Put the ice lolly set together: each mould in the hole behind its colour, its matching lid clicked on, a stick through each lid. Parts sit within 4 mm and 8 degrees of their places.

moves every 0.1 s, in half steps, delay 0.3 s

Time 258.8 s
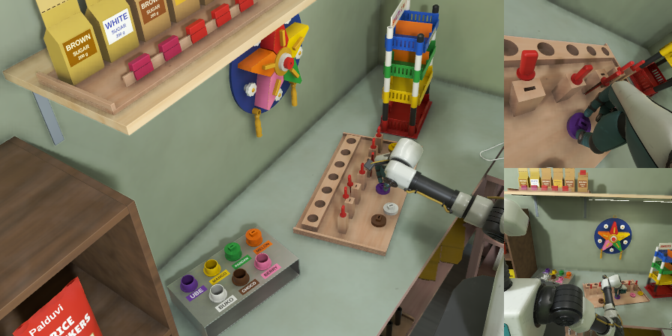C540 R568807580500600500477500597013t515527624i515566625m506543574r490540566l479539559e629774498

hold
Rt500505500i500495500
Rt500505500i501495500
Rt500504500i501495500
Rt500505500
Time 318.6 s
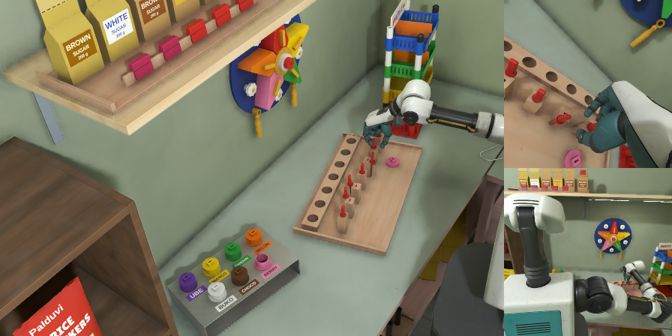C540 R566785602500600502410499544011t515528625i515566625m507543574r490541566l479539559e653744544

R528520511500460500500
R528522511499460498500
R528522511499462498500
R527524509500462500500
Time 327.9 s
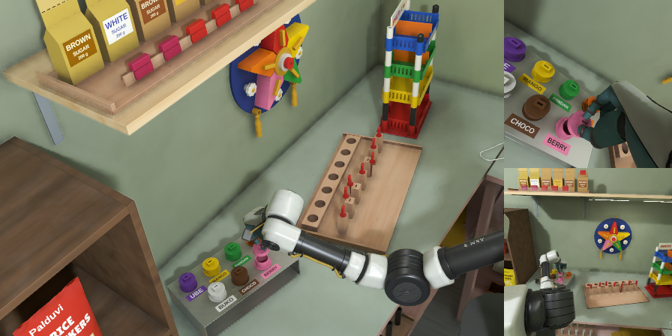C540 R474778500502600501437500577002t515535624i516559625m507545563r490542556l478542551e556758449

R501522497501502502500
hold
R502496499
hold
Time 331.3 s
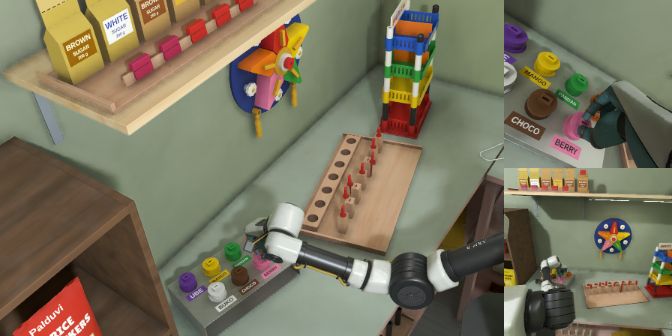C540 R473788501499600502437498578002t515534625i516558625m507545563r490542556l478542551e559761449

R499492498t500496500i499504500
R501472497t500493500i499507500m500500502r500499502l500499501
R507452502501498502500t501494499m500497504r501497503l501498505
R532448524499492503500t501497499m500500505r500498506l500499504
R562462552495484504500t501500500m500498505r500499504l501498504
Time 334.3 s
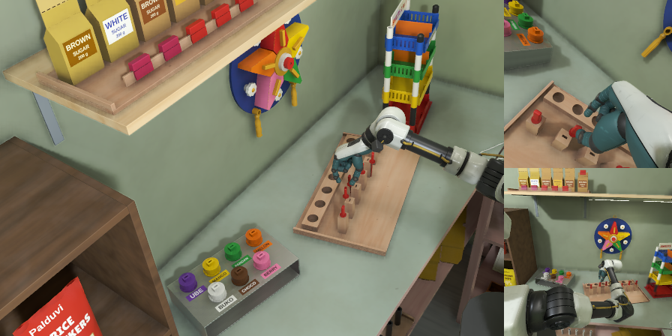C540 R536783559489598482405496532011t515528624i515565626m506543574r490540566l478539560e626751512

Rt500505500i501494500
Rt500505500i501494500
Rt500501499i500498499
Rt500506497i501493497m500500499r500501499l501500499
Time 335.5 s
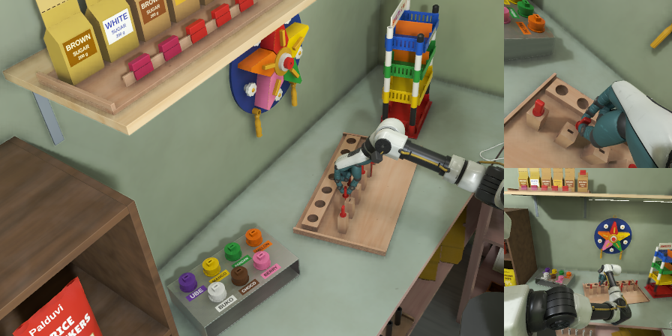C540 R536790559489598482405496532000t515538624i516555625m506544570r490540562l479539556e626754510

R453432453500510500500
R426466432500514500500t502512496m500500497l500501499
R414478423500514500500
R415484421500514500500m500501498r499501499l500501499
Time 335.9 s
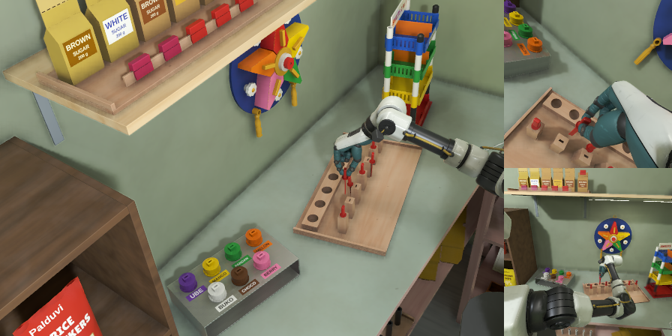C540 R535771558489598482406496533000t515538624i516555625m506544567r490540558l479540553e626747514

R417486420500516500500
R418486422502516499500
R418486424503514501500m500500499r500502499l500501499
R418488424503514501500
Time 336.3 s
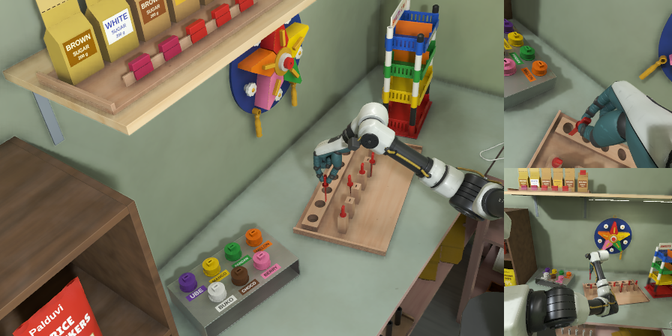C540 R518766543487598483410496543000t515538624i516555625m506544564r490541557l479541552e606759505

R420490423500516500500
R418490422500516500500
R418492424503516501500
R418492422503514501500
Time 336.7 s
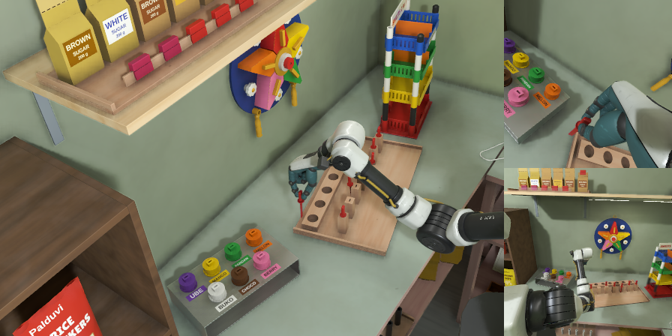C540 R500764527485598485415495553000t515538624i516555625m506545563r490543556l478542551e583765487

R418494424502514499500
R418494424502516499500
R418494422501516502500
R418496422501516502500
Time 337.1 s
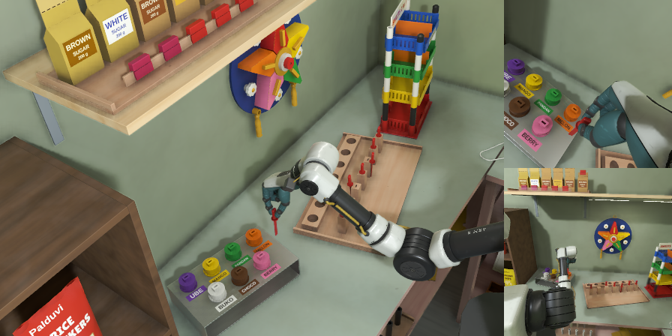C540 R482763511483598487422495562000t515538624i516555625m506545563r490543556l478542551e565762467

R418498422503516501500
R421500425503514501500
R430504432501514502500
R441508443501512502500
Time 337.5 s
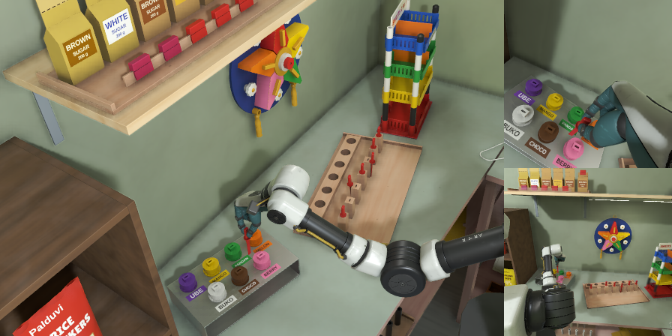C540 R464762495482598489429495570000t515538624i516555625m506545563r490543556l478542551e554753451

R450516452501510502500
R469514467501506502500
R487508483
hold
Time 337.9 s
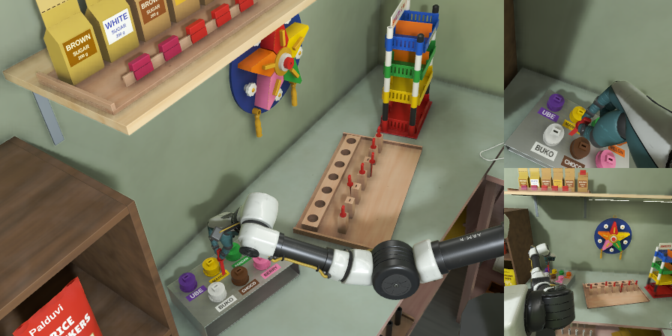C540 R448764481481598492437494577000t515538624i516555625m506545563r490543556l478542551e547741443

hold
hold
hold
R501496497500502500500
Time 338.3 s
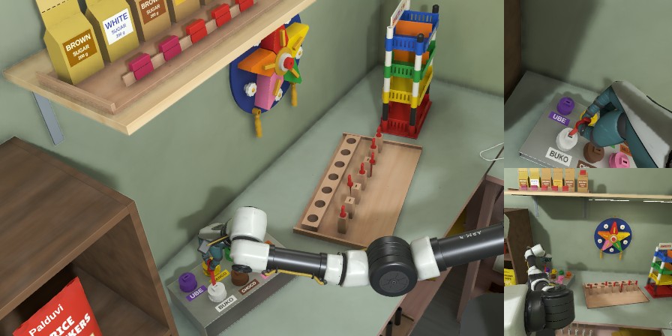C540 R444766477480598493439493579000t515538624i516555625m506545563r490543556l478542551e545737441

R502496499
hold
hold
hold
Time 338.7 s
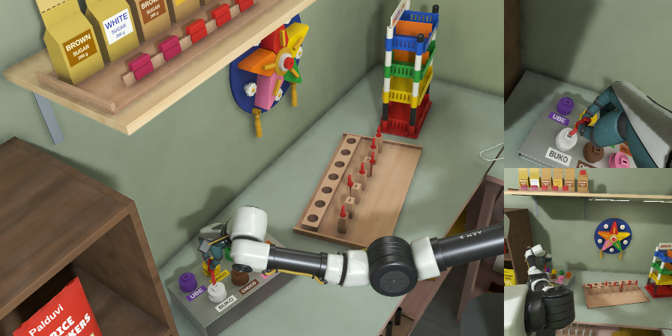C540 R444766477480598493439493579000t515538624i516555625m506545563r490543556l478542551e545737441

R503500497
R505502496497502499500
R503506497
R501508497
R501510497
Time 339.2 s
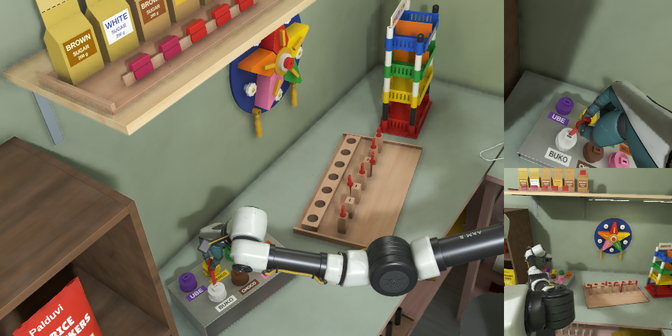C540 R444767477480598493439494579000t515538624i516555625m506545563r490543556l478542551e545737441

R503508497
R503504497
hold
hold
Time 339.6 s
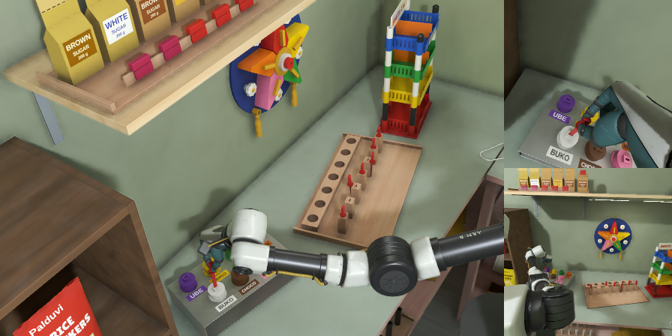C540 R444769477480598492440495580000t515538624i516555625m506545563r490543556l478542551e545738442

R501524497500502500500
R501552497500504500500
R502558499
R501540497
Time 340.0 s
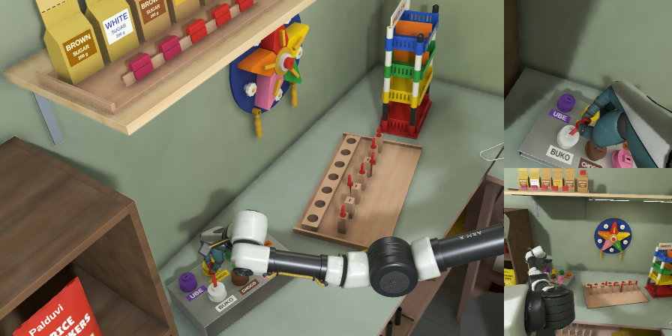C540 R444770477480598492440495580000t515538624i516555625m506545563r490543556l478542551e546738441

R501524497
R503516497
hold
hold
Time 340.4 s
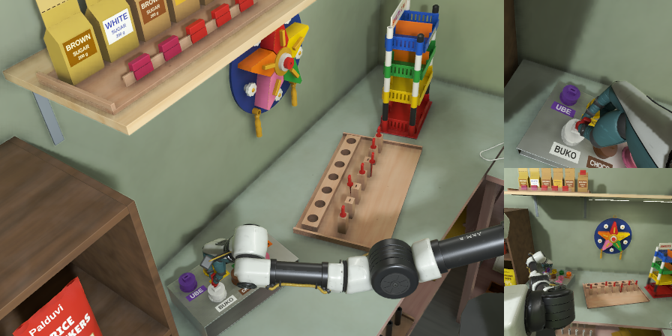C540 R444781477480598492441495581000t515538624i516555625m506545563r490543556l478542551e546740442

hold
hold
R501498497t502510497i502492497
R501500497t501503499i501497499
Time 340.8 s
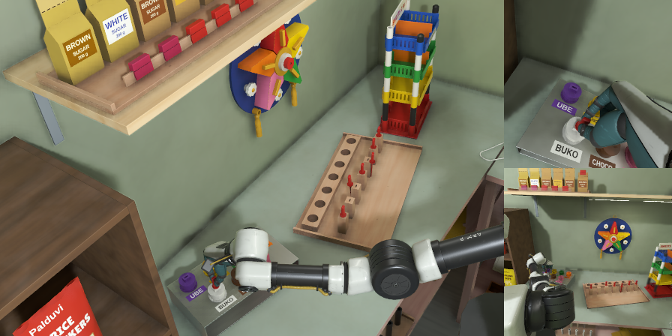C540 R444783477480598492441495581000t515538624i516555625m506545563r490543556l478542551e547741442

Rt500499500i500501500
R503492497t500497500i499503500
R503464497t500495500i499505500
R505440502t500491500i499509500m500499505r500498504l500498504
R529444526502496499500t500493500m500499504r500499504l500499503
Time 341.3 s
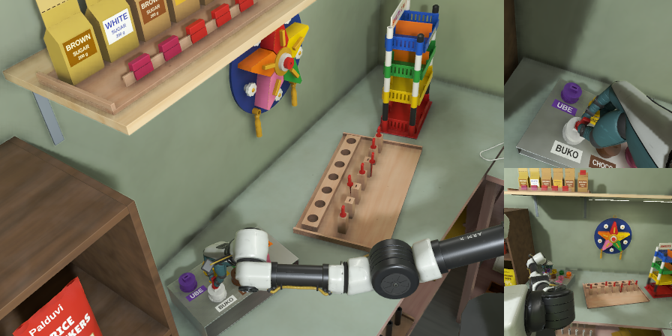C540 R444783477480598492441495581000t516536624i517557625m506545563r490543556l478542551e547741442

R556466552503492497500m500499508r500498507l501498506
R572486567503490497500r500499504l501500503
R576490574504488499500m500501504r500500503l500500503
R576494574503488497500m500500502r500500502l500500502
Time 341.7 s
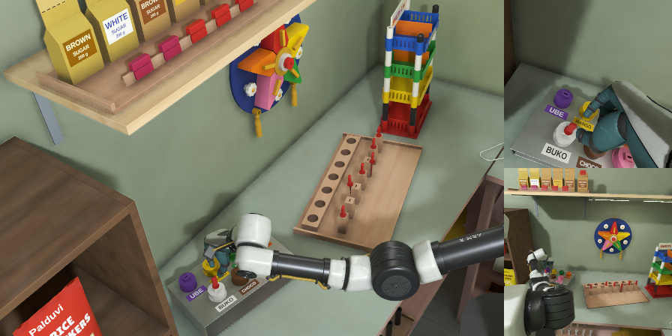C540 R448774481481598492440495580012t515528624i516565625m506544567r490542559l478540554e547742442

R576494574503488497500m500500502r500500502
R576494574503488497500m500500502r500500502
R576496574503488497500m500500502r500500502l501500501
R577496576503488497500r500499501
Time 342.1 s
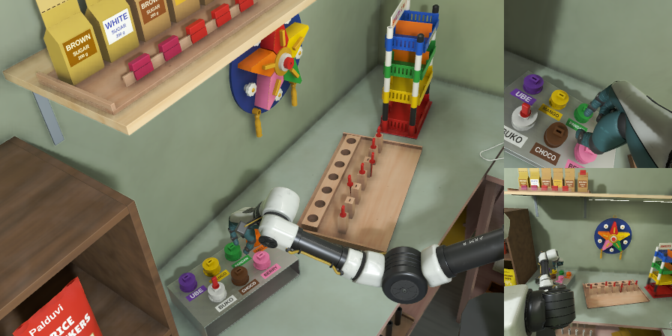C540 R464773497483598493433494574013t516527624i515567625m506543572r490541564l478540558e555755449

R576496574503490497500
R576496572503490497500
R576498572503488497500l500499501
R576498574503488497500
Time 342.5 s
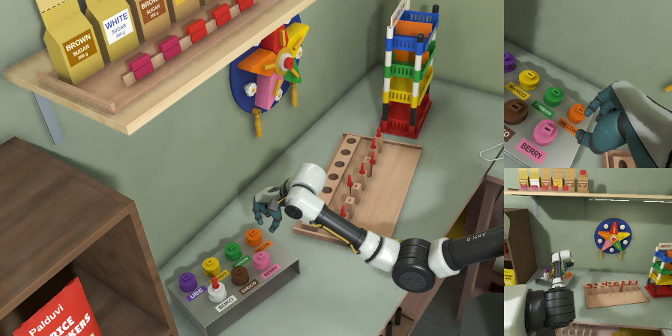C540 R480773514486599494427494568013t515527624i515567625m506543574r490540566l479540559e564763461

R576500574503488497500
R576500574504490499500
R576498574504490499500
R576498574501488497500
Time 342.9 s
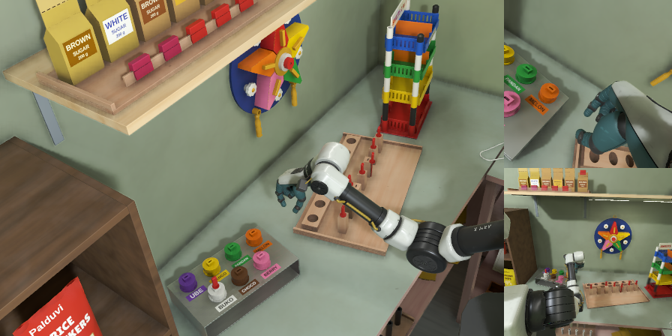C540 R497773530488599495421494561013t515527624i515567625m506543574r490540566l479539560e577767477

R576500574503488497500
R576502574503490497500
R574502573504488499500
R574500573504488499500
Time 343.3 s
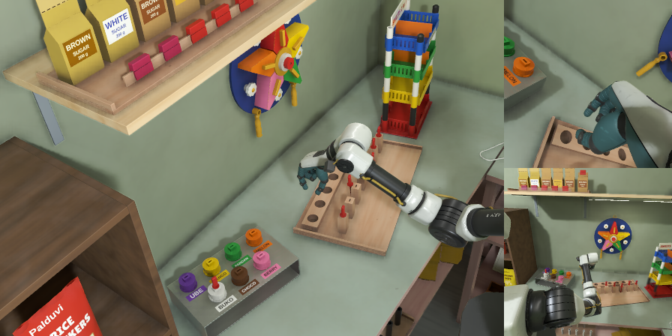C540 R513774547490599496416494554013t516527624i515567625m506543574r490540566l479539560e594766494

R576502574504490499500
R578504573501490497500
R578504573501488497500
R576504574504488499500
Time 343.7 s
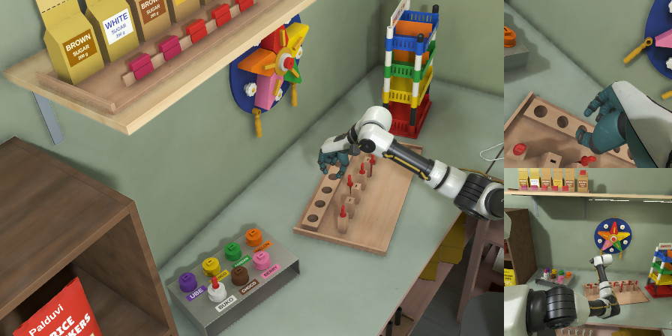C540 R529775563493600498412494547013t515527624i515567625m506543574r490540566l479539560e612758507

R576506572504488499500
R573508571503490497500
R570510568503490497500
R562516558504490499500
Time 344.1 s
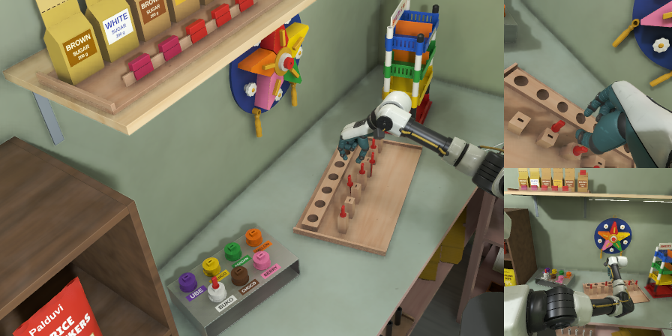C540 R545777580494600499408495539013t515527624i515567625m506543574r490540566l479539560e624747514

R552518547504492499500
R531514525
R511504507502498499500
hold
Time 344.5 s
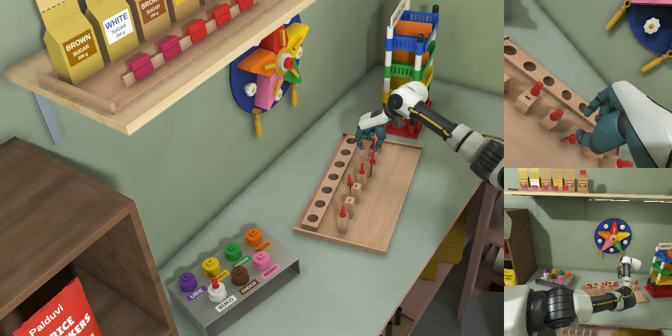C540 R559781594495600501405495532013t515527624i515567625m506543574r490540566l479539560e623741517

hold
R502496493
hold
R502504495t500504500i500496500
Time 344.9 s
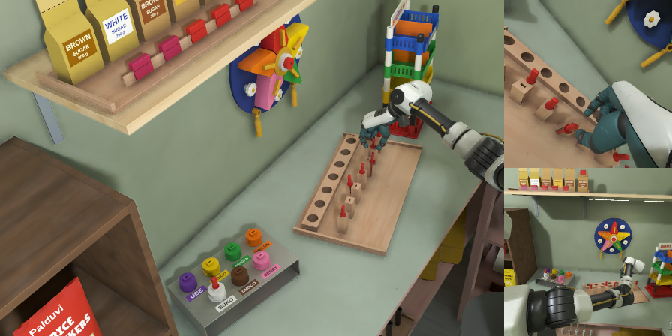C540 R562782597496600501405496531013t515527624i515567625m506543574r490540566l479539560e620739517

R504526492499498498500
R503542490t500504500i500495500
R501538491t499503500i500495500
R502524493t499503500i500495500
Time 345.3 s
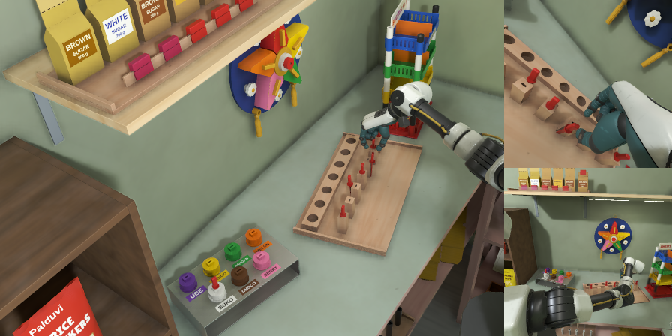C540 R562784597496600501405496531010t516529624i515565625m506543574r490540566l479539560e620739517

Rt500503500i501495500
R502498495t500504500i501495500
Rt500504500i501495500
Rt500504500i500495500
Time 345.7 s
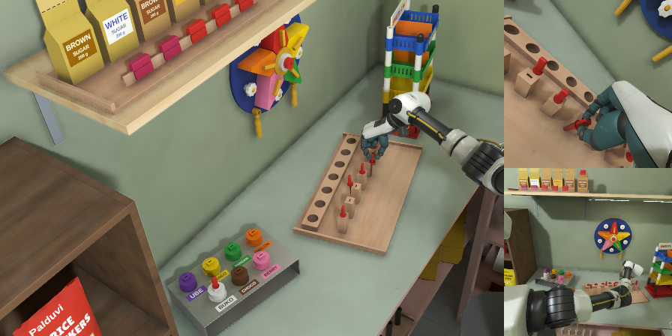C540 R562792596497600501405497530003t515533624i516559626m506543574r490540566l479539560e618742516

Rt500502499i500496498
Rt501507497i501492496m500500498r500501498l500501498
Rt501512495i502488494m500500497r500500497l501500497
R502482495t501513496m500500497r500500497l501500497
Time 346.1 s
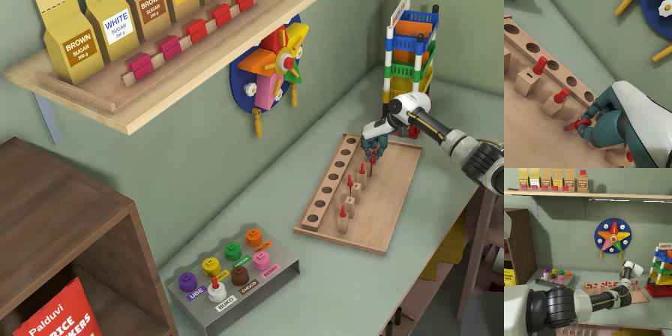C540 R562792596497600501405497530000t515536625i516555626m506543574r490540566l479539560e618742516

R502450495i502489496m500500497r500500497l501501497
R502416495m500500497r500500497l501500497
R502394495t502511496m500500497r500500497l500500498
R493392486500502500500m500500497r500500497l500500498
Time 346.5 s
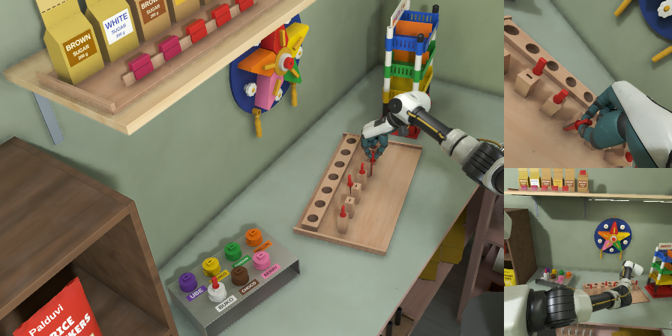C540 R562790596497600501405497530000t515536624i516554625m506543571r490540563l479539557e618742516

R471410462500508500500
R447438437500512500500m500500497r500501498l500501498
R435462422500514500500
R429474418500514500500m500500497r500501498l500501498
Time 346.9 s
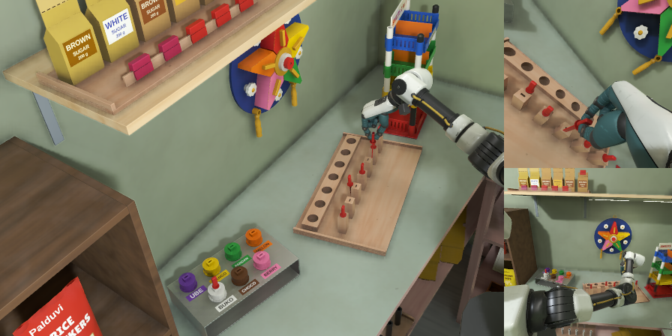C540 R561769594497600501405497531000t515537624i516555625m506544568r490540559l479540554e622736519

R426482416498514501500
R424484417498514501500
R424488415499514498500m500501499r499501499l500501499
R424488415499514498500
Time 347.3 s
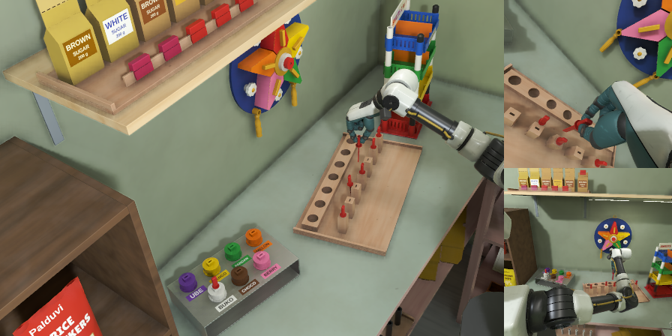C540 R546762579497600502409497541000t515537623i516555625m507544564r491541557l479541552e626740517

R424492417500514500500
R424492417500514500500m500501499r500502500
R426494416499514498500
R426494416499514498500
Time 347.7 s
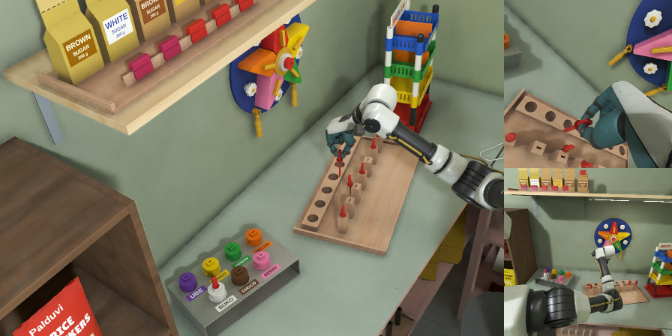C540 R530760561498600501413498550000t515537623i516555625m507545563r490542556l478542551e611751511

R426498414500514500500
R427498418500514500500
R427500418500514500500
R427500418501514497500
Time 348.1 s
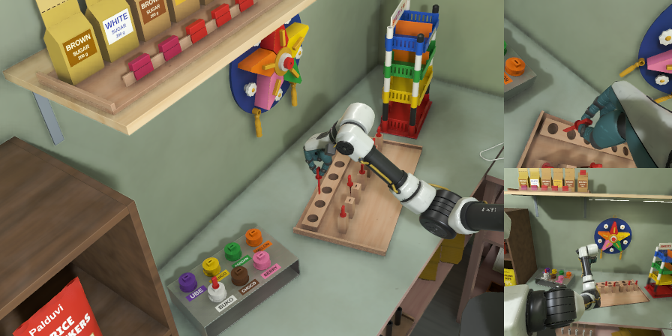C540 R514759544498600501419498559000t515537623i516555625m507545562r490543556l478542550e589760496

R426502416501514497500
R426502414500514500500
R426506416500514500500
R430508421500512500500
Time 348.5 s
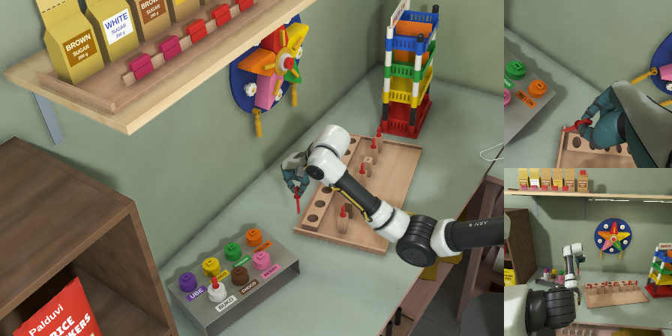C540 R498760527499600501426499567000t515537623i516555625m507545562r490543556l478542550e570761477

R435510428500512500500
R444512435500512500500
R455518446500510500500
R468518461501506502500
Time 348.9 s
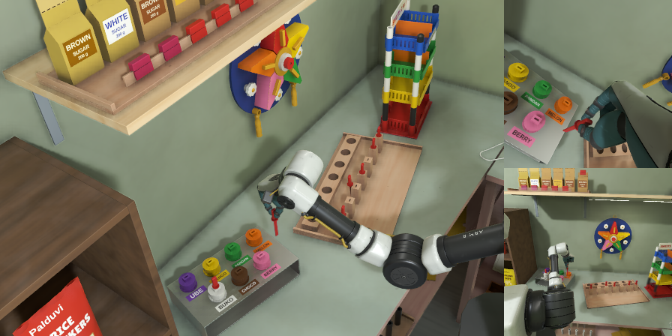C540 R482762510499600500433499574000t515537623i516555625m507545562r490543556l478542550e558757460

R486510480
R498502494500502500500
hold
hold
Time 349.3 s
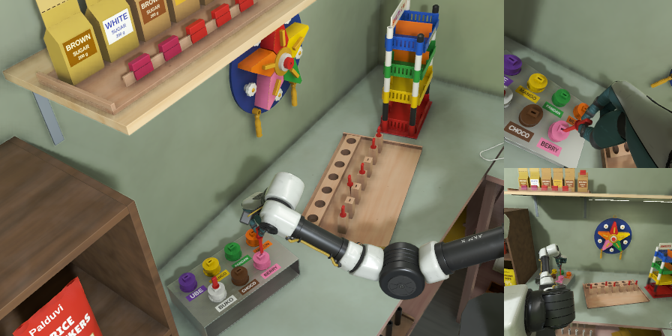C540 R473766500499600501437499578000t515537623i516555625m507545562r490543556l478542550e554753450

R500498500503502501500
R499502503
R500506500
R502508499
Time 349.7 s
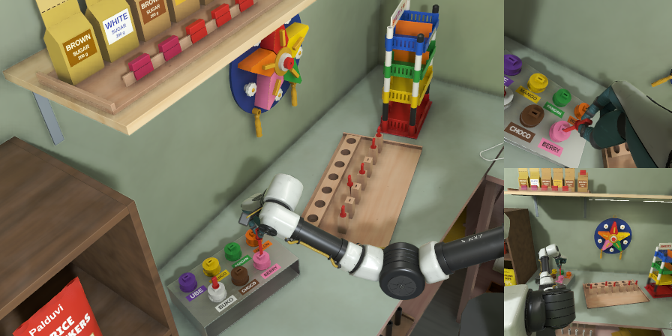C540 R473766500500600501438499579000t515537623i516555625m507545562r490543556l478542550e554753450

R501510497
R501510497
hold
hold
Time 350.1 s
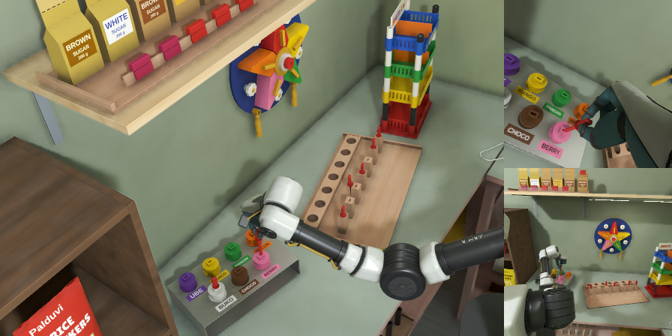C540 R473768501499600501439498579000t515537623i516555625m507545562r490543556l478542550e554754450

hold
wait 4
R501524497500504500500
R501550497500508500500
R503554497
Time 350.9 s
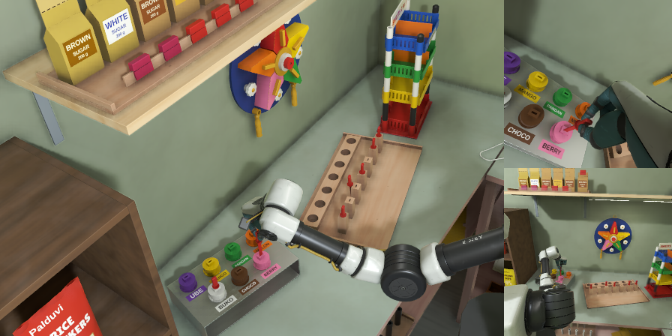C540 R473770501499600501439498579000t515537623i516555625m507545562r490543556l478542550e554754450

R503540497
R501526497
R501516497
R501506497
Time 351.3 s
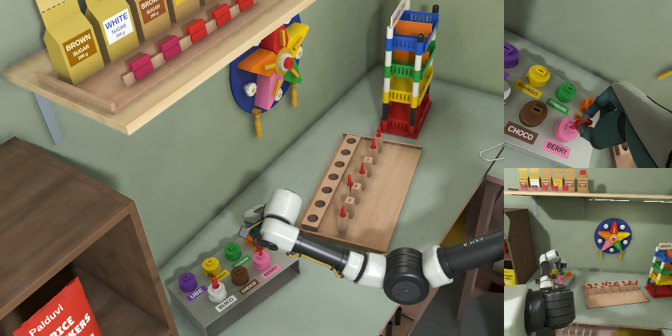C540 R473778501500600501441499581000t515537623i516555625m507545562r490543556l478542550e556757449

hold
hold
hold
R501498497t501505499i501494498
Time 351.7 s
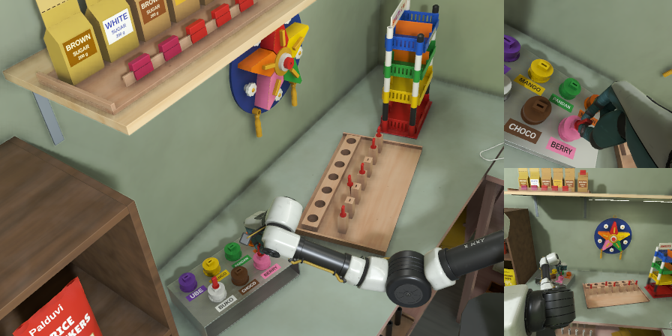C540 R473783501499600501442499581000t515537623i516555625m507545562r490543556l478542550e557759449

Rt500501500i500499500
Rt500498500i500502500
R501490497t500496500i499504500
R501464497t500492500i499510500m500500502r500499502l500499501
R506438500t500492500i499510500m500497504r500498506l501498505
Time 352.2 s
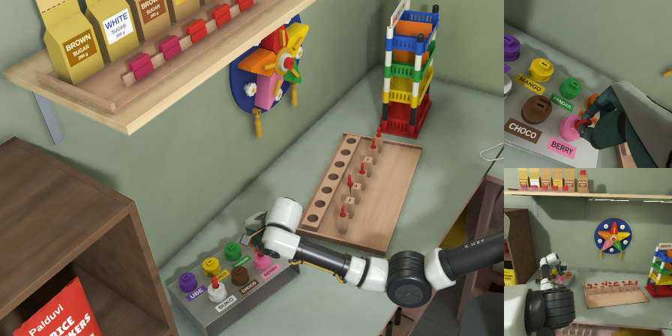C540 R473783501499600501441499581000t515536624i516556626m507545562r490543556l478542550e557759449

R535442519501492502500t500496500i499507500m500497506r500499504l500499504
R568464541500484500500m500499505r500497504l501498504
R587484555500480500500m500500504r500498504l500499504
R589492557500478500500i500499500r500499505l501499504
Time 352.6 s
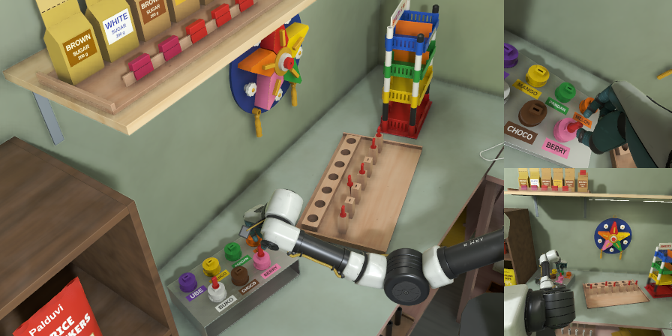C540 R474775501499600501441498581012t515528624i515565625m507544565r490542560l478540554e556757449

R588500555500478500500i500499500m500500502
R588500555502480499500m500500502
R587502555502480499500m500500502l500500501
R587504555500480500500m499500502
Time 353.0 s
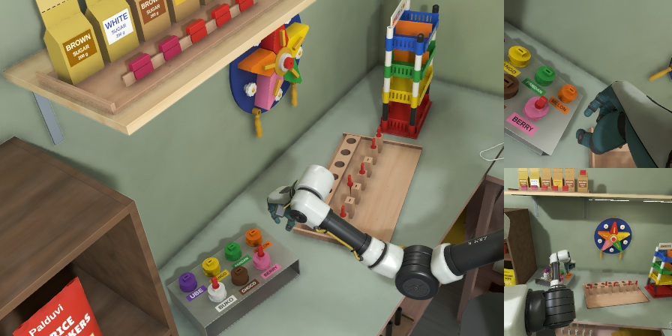C540 R492773513498600501430498571012t515528624i515566625m507543570r490540565l479539558e565766458

R587508557501480502500m499500502
R587510555501480502500m500501502
R583514550500480500500
R578518548500480500500m500501501
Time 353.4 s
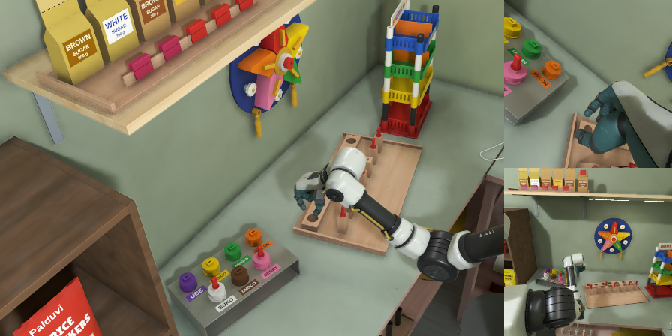C540 R510774526498600502420497560012t515528624i515566625m506543572r490540566l479539560e583773475

R565524538498484501500
R549528529498486501500
R526518514
hold
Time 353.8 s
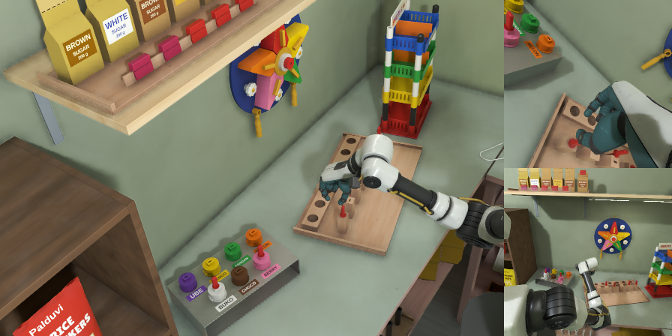C540 R527778537497600503412496547012t515528624i515566625m506543574r490540566l479539560e611771495

hold
hold
hold
R500498500
